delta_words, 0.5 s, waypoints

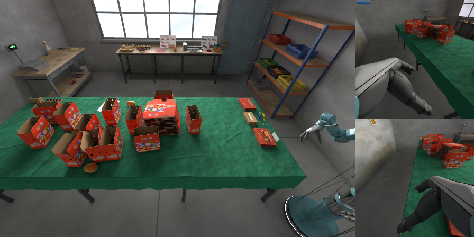R 1088 922 746, 0 79 -62, -96 18 22, 96, tips 15 -12 123, 21 104 125, 4 106 125. L 993 922 240, 15 78 60, 99 -13 -7, 96, tips 15 12 123, 21 -106 124, 4 -106 125. Base. Camera 1322, 1 67 74, 100 -1 0

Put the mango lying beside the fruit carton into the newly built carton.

R left 1 near 1 tipaway 0t500500500i500502499m500500500 L left 1 down 1 tipaway 0t500501500i500500500m500501500 B595611415
